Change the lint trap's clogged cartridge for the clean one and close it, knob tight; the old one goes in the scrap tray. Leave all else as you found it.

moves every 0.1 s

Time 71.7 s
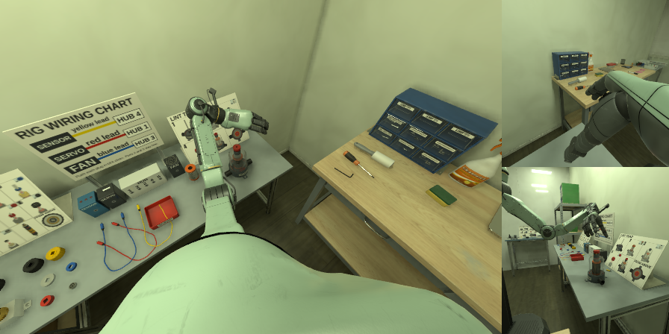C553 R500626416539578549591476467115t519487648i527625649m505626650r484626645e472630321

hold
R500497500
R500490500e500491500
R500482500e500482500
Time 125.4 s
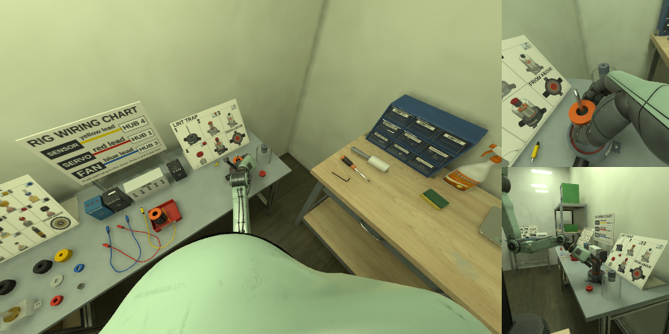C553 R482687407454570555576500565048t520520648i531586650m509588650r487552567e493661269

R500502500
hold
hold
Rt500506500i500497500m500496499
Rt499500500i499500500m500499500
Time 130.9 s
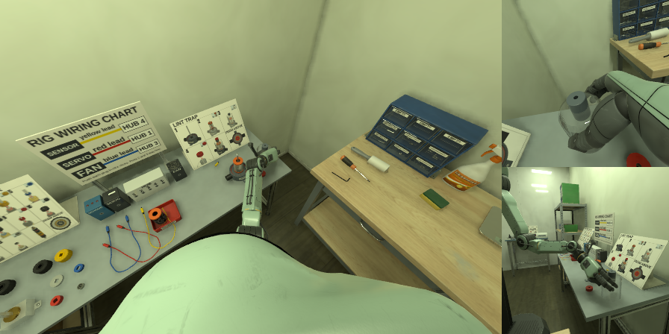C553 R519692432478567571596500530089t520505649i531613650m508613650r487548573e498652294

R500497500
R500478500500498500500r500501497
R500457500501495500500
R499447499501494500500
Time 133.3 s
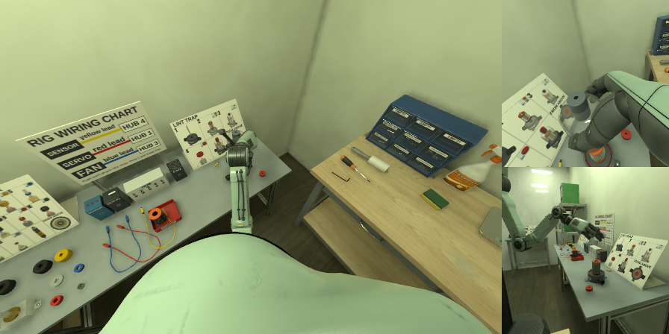C553 R482645406452567557577500564089t519504649i531613650m508612650r487551567e493658280

R499545499
R499543499
R500539499
R500535499
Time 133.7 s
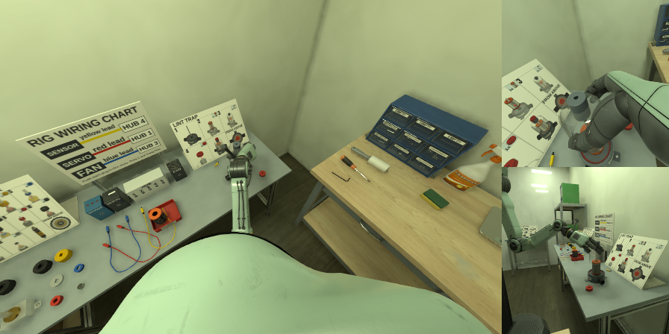C553 R482664406452567557576500565089t519504649i531613650m508612650r487551567e493660271

R500531500
R500528500
R500524499
R500521499
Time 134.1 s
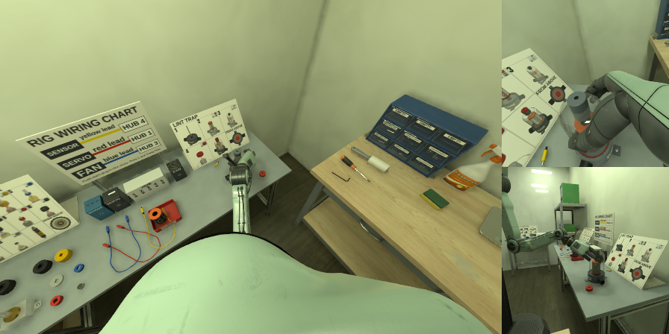C553 R481677406452567557576500564089t519504649i531613650m508612650r487551567e493661268

R500516499
R500511500
R501506500
hold
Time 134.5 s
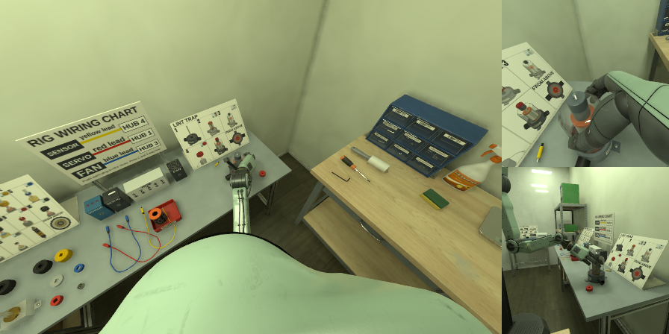C553 R481682406452567557576500564089t520504649i531613650m508612650r487551567e493661267

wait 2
Rt500509500i500495500m500496500
R500501500500499500500t499500500i499500500m500499500
Rt500499500i500501500m500501500
R500500500
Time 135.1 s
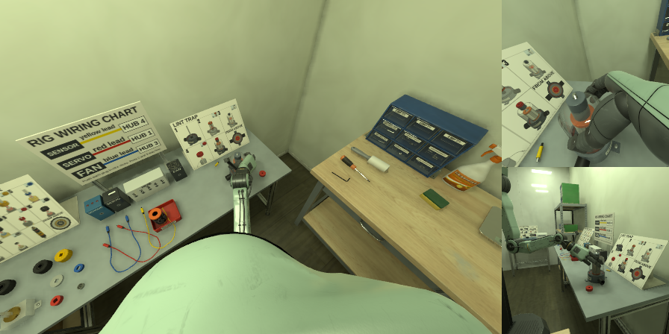C553 R482682406452567556576500565093t520502649i531614650m508613650r487551567e493661267

Rt500500501i500501500m500501500
R500498499500501500500t500499500i500501500m500502500
R502493497t500495500i500505500m500506500r500500501
R505486494t500490499i500504501m500508500r500498506
R509475489t500487499i500504501m500510500
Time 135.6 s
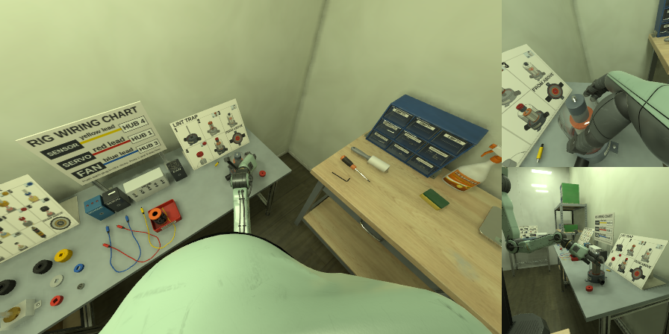C553 R483679404452567557577500564104t520497649i531619650m508619650r487551569e494661266

R512467486500499499500i500506499r500499506
R512472488497495495500t500495499r500499506
R512481493494491490500r500499506
R512491498493489488500
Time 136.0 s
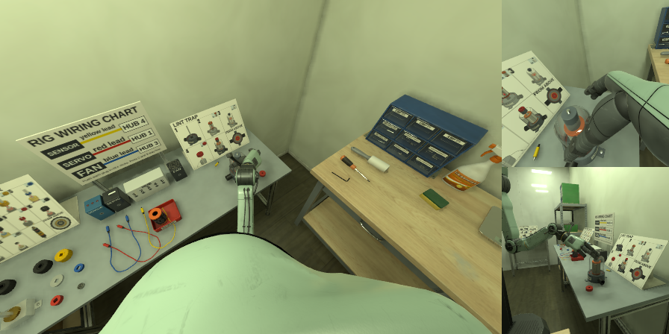C553 R488668399454573551572497569115t520487648i531625649m508626650r487549578e495661267

R514500501493488488500
R516509503493488488500
R517515505493489488500
R517519506493489487500
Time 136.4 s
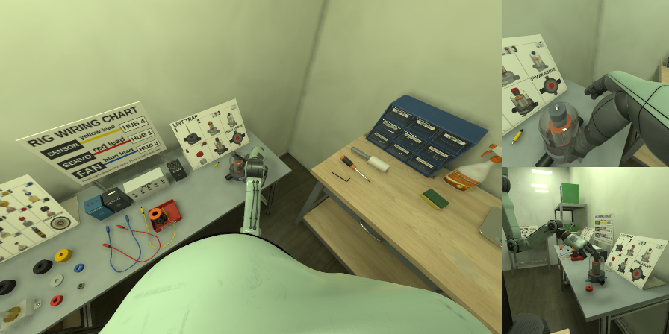C553 R495672400461585535558493582115t520487647i531625649m508626650r487548579e497660273

R517520506493489487500
R517520506493489488500
R517520506494489488500
R517520506494489488500
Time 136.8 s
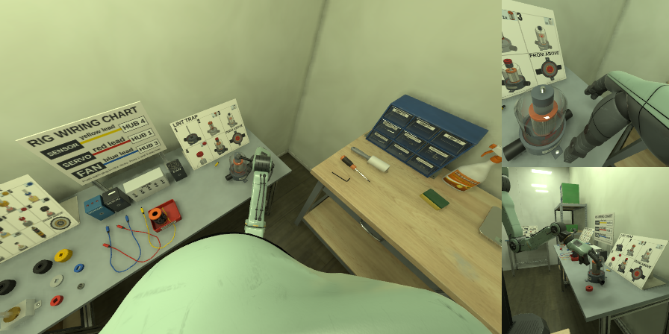C553 R503681402473594520541493591115t520487647i531625649m508626650r487548579e499658280

R517520506493490488500
R517519506493490487500
R516520506494489487500
R516520506494489488500
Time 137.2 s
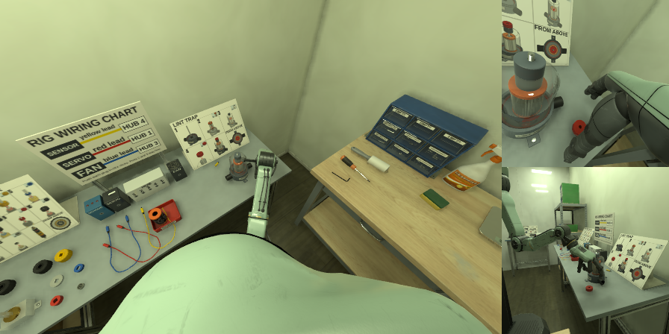C553 R511690404489599506524496597115t520487647i531625649m508626650r487548579e501655287

R515519505494490489500
R509511503497494493500
R503503501499498497500
hold
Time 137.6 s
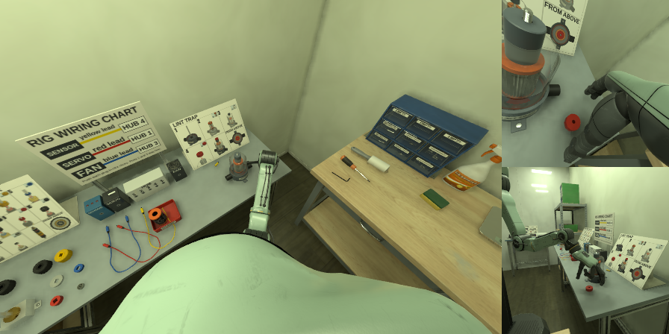C553 R516696405500600500514500599115t520487647i531625649m508626650r487548579e502653291

hold
R499505499t500506501i500498500m500498500
R500509499t500510501i500495501m500495500
R500511499t500512501i500493500m500492500
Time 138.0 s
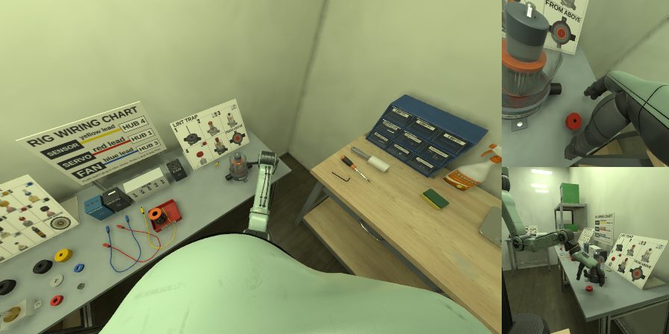C553 R516697405500600500514500599114t520490648i531622650m508625650r487548579e502654291

R500509500t500511500i500494499m500490500
R499509500t499510500i500494498m500489500
R499509500t499510500i500493499m500489500
R500509500t500511500i500492500m500489500
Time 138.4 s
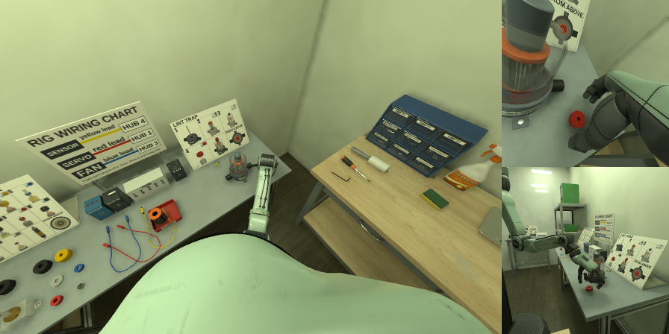C553 R516702405500600500514500599086t519506649i531611650m508610650r487548579e502654290

R500509499t500511500i500490500m500489500
R500508499t500511500i500489500m500489500
R500506500t500509500i500489500m500489500
R500506500t500509500i500489500m500489500
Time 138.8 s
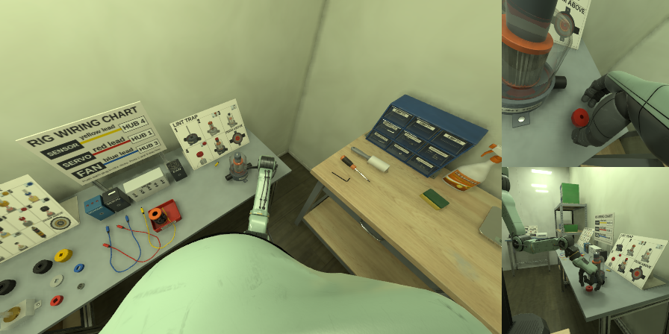C553 R516705405500600500514500599059t519519649i531598650m508596650r487548579e502654290

R500507500t500508500i500489500m500489500
R500506500t500508500i500489500m500489500
R500505500t500509500i500489500m500489500
Rt500508500i500495500m500495500
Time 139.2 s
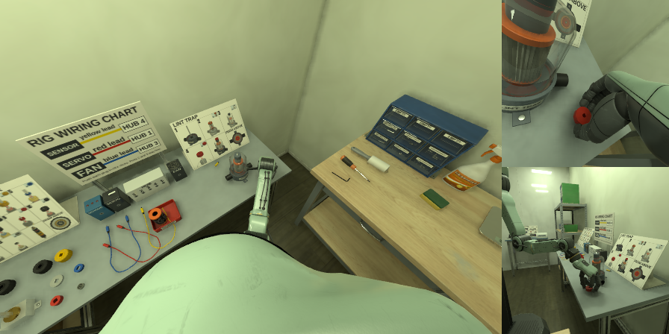C553 R516708405500600500514500599036t519529649i531584650m508582650r487548579e502654289

Rt500503500i500495500m500496500
Rt500502499i500498500m500498499
Rt501507498i500495499m500495498r500500498
Rt501514496i499494498m500493497r500500496
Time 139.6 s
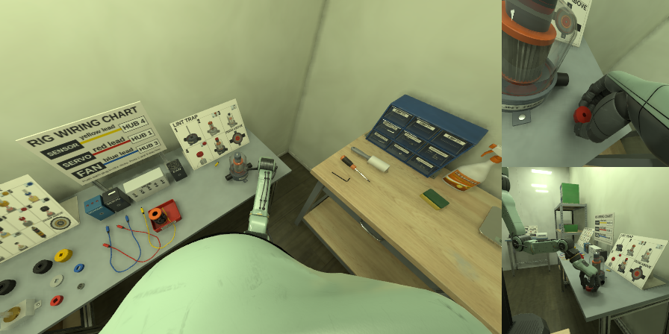C553 R516708405500600500514500599032t519530649i531581650m508580650r487548578e502654289

Rt501515496i499493498
Rt501515496i499492498m500492497r500500496
R500500500m500492498r500500497
R500497500500498500500r500500497
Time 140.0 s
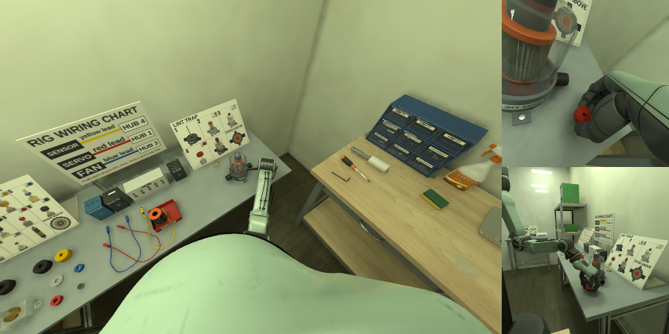C553 R516708405500600500513500599030t519531648i531581650m509580650r487549573e502654289

R500479500500489500500r500501497
R500459500500478500500
R501449500500473501500r500501497
R500448500500472501500
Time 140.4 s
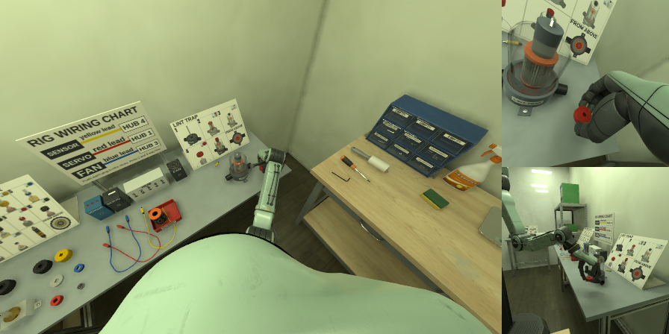C553 R516691404500600501481500598030t519531648i531581650m509580650r487550570e505652293

R498450501500472500500r500501497
R495452501499472500500
R488455501499471501500
R482459502499471501500m499492497r500501499
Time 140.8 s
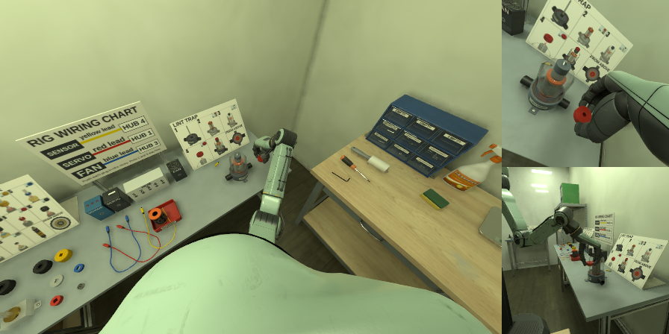C553 R512671405500600501442499581030t519531648i531581650m509580650r487551568e511645304

R474465503499471501500
R466471503499471501500
R459476503499471500500
R454480503499472500500
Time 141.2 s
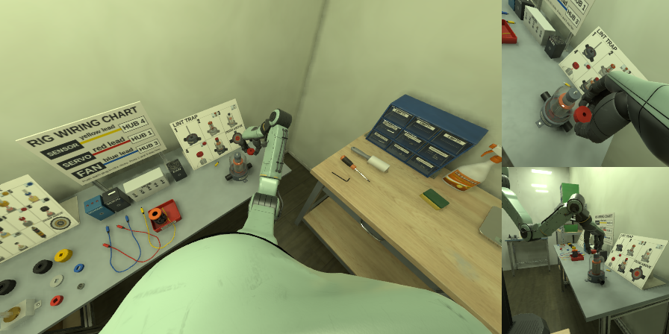C553 R499660406500600501416500554030t519531648i531581650m508579650r487551567e510636316

R453484504499472501500
R457490503500472501500
R472504502500472500500
R487516501499473500500
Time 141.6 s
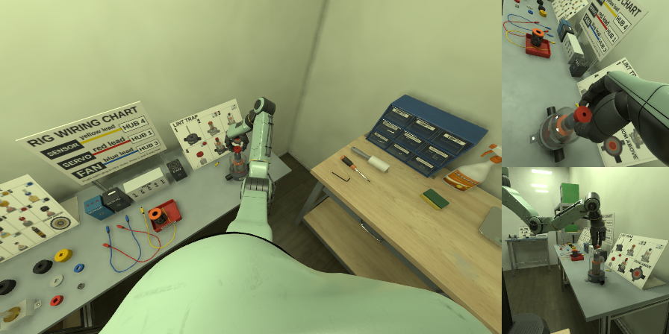C553 R482657407501600500401501513030t519531648i531581650m508579650r487551567e504626327

R496512500500484501500
R499503500500495501500
hold
hold
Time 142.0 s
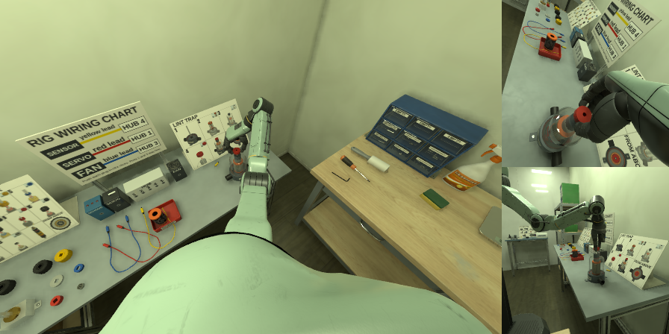C553 R481660407500600500400500499030t519531648i531581650m508579650r487551567e503623330

R501503500
R502506502
R502506501
R501504500
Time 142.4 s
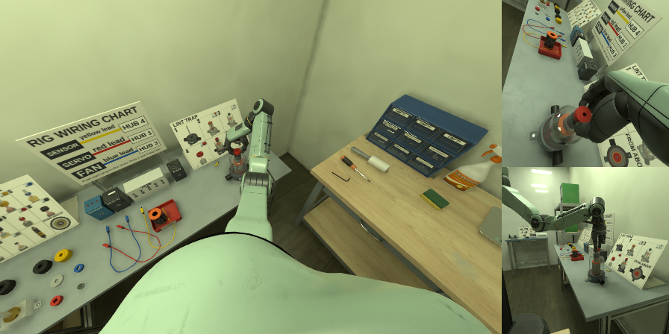C553 R481662407500600500400500499030t519531648i531581650m508579650r487551567e503623330

R500504500
R499505500
R500504500500503500500
R500501500500508500500
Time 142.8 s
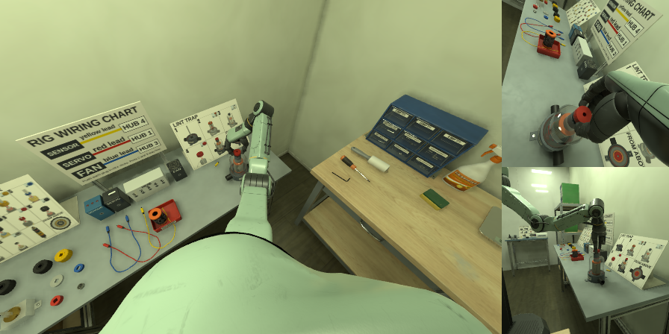C553 R481664408500600500400500502030t519531648i531581650m508579649r487551567e503623329

R500501499500519500500
R500501499500531500500
R500501499500537500500
R500502499500540500500
